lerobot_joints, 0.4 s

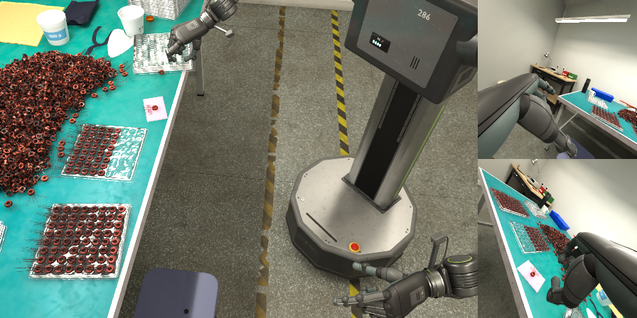R joints -14 72 124 22 -49 50, 519 -578 948, 32 -17 -93, 94 -8 34, 19, tips 20 30 128, 21 81 130, 7 52 88, -12 48 79, -25 46 71. L joints 9 40 99 81 -31 18, 680 360 970, 41 -79 -46, -90 -27 -34, 83, tips 18 13 147, 18 -124 147, 7 -52 89, -11 -48 79, -25 -47 71. Torso joints 752. Camera 1138 494 1875, -42 -49 -77, -78 63 2
{"right_j1.pos": -14.3, "right_j2.pos": 72.1, "right_j3.pos": 123.7, "right_j4.pos": 21.7, "right_j5.pos": -48.6, "right_j6.pos": 50.3, "right_grip.pos": 17, "right_thumb_x.pos": 19.8, "right_thumb_y.pos": 29.5, "right_thumb_z.pos": 128.1, "right_index_x.pos": 20.5, "right_index_y.pos": 81.3, "right_index_z.pos": 129.7, "right_middle_x.pos": 7.1, "right_middle_y.pos": 51.9, "right_middle_z.pos": 88.4, "right_ring_x.pos": -12.0, "right_ring_y.pos": 47.8, "right_ring_z.pos": 78.7, "right_little_x.pos": -25.4, "right_little_y.pos": 46.5, "right_little_z.pos": 71.1, "left_j1.pos": 9.2, "left_j2.pos": 40.0, "left_j3.pos": 98.8, "left_j4.pos": 81.2, "left_j5.pos": -31.1, "left_j6.pos": 17.5, "left_grip.pos": 73, "left_thumb_x.pos": 18.0, "left_thumb_y.pos": 12.9, "left_thumb_z.pos": 146.9, "left_index_x.pos": 17.9, "left_index_y.pos": -123.8, "left_index_z.pos": 147.4, "left_middle_x.pos": 7.1, "left_middle_y.pos": -51.9, "left_middle_z.pos": 88.9, "left_ring_x.pos": -11.5, "left_ring_y.pos": -47.8, "left_ring_z.pos": 79.0, "left_little_x.pos": -25.4, "left_little_y.pos": -46.6, "left_little_z.pos": 71.2, "t1.pos": 752.1}

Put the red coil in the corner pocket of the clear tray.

{"right_j1.pos": -4.2, "right_j2.pos": 65.6, "right_j3.pos": 115.0, "right_j4.pos": 35.8, "right_j5.pos": -51.6, "right_j6.pos": 13.1, "right_grip.pos": 17, "right_thumb_x.pos": 20.1, "right_thumb_y.pos": 28.9, "right_thumb_z.pos": 128.2, "right_index_x.pos": 20.3, "right_index_y.pos": 81.7, "right_index_z.pos": 130.1, "right_middle_x.pos": 7.1, "right_middle_y.pos": 52.0, "right_middle_z.pos": 88.8, "right_ring_x.pos": -12.3, "right_ring_y.pos": 47.9, "right_ring_z.pos": 78.8, "right_little_x.pos": -25.5, "right_little_y.pos": 46.5, "right_little_z.pos": 71.1, "left_j1.pos": 9.2, "left_j2.pos": 40.0, "left_j3.pos": 98.8, "left_j4.pos": 81.3, "left_j5.pos": -31.1, "left_j6.pos": 17.5, "left_grip.pos": 73, "left_thumb_x.pos": 17.9, "left_thumb_y.pos": 12.6, "left_thumb_z.pos": 147.0, "left_index_x.pos": 18.7, "left_index_y.pos": -124.1, "left_index_z.pos": 147.4, "left_middle_x.pos": 7.1, "left_middle_y.pos": -51.8, "left_middle_z.pos": 88.8, "left_ring_x.pos": -11.5, "left_ring_y.pos": -47.9, "left_ring_z.pos": 79.0, "left_little_x.pos": -25.2, "left_little_y.pos": -46.2, "left_little_z.pos": 71.6, "t1.pos": 752.1}
